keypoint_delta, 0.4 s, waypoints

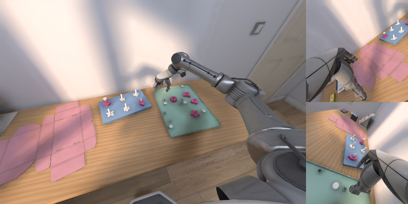R 56 484 603, 0 100 0, -100 0 -5, 43, tips 12 10 134, 16 91 135, 7 47 80, -11 43 71. L -566 272 105, 0 100 0, 26 0 -97, 104, tips 9 10 133, 25 -112 135, 7 -113 135, -11 -113 131. Base. Head -15 44. Camera 596, 0 70 71, 100 0 0

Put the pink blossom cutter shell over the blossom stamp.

R586521520504500507497500492t500500500i500500500m500500500r500500501 L501500500499500500499500500 B500500500
